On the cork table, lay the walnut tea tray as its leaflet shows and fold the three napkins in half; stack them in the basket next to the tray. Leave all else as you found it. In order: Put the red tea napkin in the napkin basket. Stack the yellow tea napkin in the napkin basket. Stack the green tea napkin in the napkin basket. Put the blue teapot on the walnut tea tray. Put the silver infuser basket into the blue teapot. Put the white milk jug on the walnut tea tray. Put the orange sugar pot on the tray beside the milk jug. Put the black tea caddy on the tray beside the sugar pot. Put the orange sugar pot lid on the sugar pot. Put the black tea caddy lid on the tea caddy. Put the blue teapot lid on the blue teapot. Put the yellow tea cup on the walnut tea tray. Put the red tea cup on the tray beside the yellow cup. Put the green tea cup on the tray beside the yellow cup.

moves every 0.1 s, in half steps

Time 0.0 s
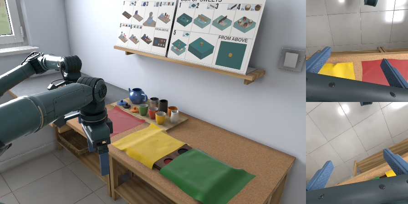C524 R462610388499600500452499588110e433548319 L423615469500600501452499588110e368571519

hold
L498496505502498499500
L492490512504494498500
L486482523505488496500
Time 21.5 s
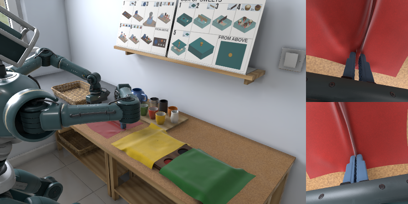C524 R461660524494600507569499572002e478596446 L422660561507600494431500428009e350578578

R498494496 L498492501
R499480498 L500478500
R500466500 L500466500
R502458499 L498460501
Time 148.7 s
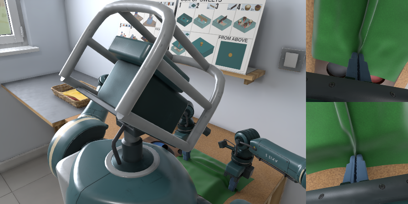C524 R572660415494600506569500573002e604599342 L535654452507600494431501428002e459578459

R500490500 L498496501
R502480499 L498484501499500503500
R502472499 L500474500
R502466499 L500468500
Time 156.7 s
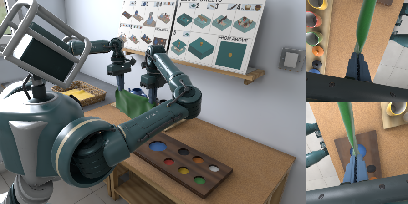C524 R499606487494600506570500572002e524573416 L461606524506600494431499428002e382561527

B500540499
B500540499
B501540500
B501541500
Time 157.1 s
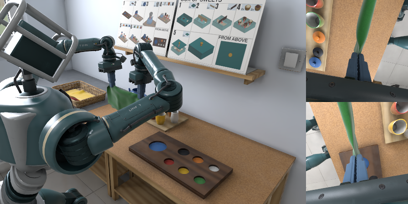C524 R485606500494600506570500572002e511573429 L447606538506600494431499428002e370561539

B501541499
B501540499
B501540500
B500540500
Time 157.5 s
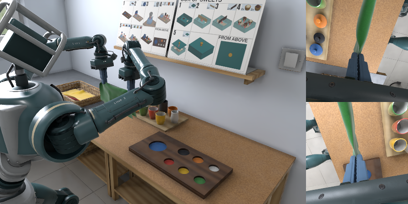C524 R472606513494600506570500571002e499573441 L435606550506600494431499428002e357561552

B500541499
B501540499
B501540500
B501540500
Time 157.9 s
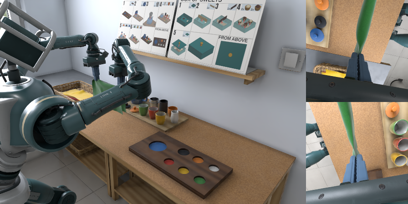C524 R459606526494600506570500571002e486573454 L422606563506600494430499428002e344561565

B501539499
B501539499
R502500499 B500539500
B500539500
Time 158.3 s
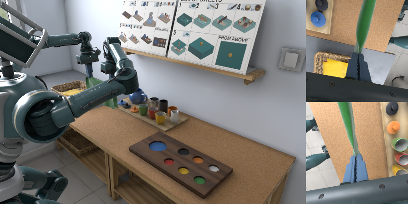C524 R447606538494600506570500571002e473573466 L410606575506600494430499428002e332561577

B501538499
B501537499
B501537500
B500536500
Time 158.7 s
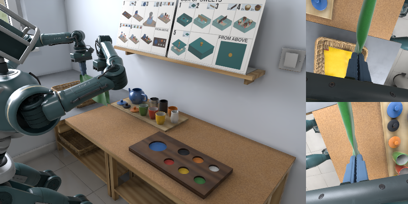C524 R437606548494600506570500571002e462573478 L399606586506600494430499428002e320561589

B500536499
B501535499
B501534500
B501534500
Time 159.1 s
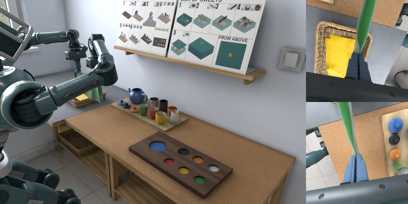C524 R426606559494600506570500571002e450573488 L388606597506600494430499429002e309561600

B500533500
B500532499
B501531499
B501530500
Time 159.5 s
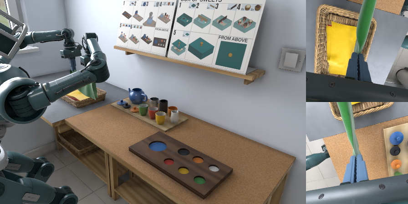C524 R415606569494600506571500571002e440573498 L378606607506600494430499429002e299561610

B500529500
B500529500
B501528499
B501526499
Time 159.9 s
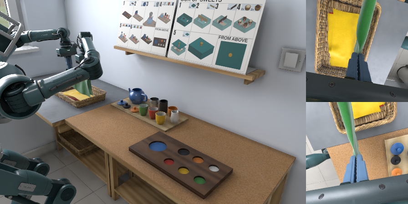C524 R406606578494600506571500571002e431573507 L369606616506600494430499429002e290561620

B500525500
B500525500
B500524500
B501522500
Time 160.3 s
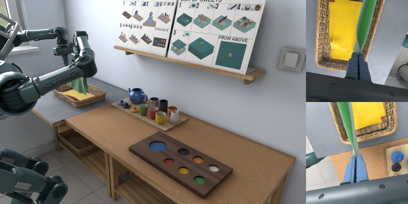C524 R397606587494600506571500571002e423573515 L360606625506600494430499429002e283561627

B501520500
B500519499
B500519499
B500518500
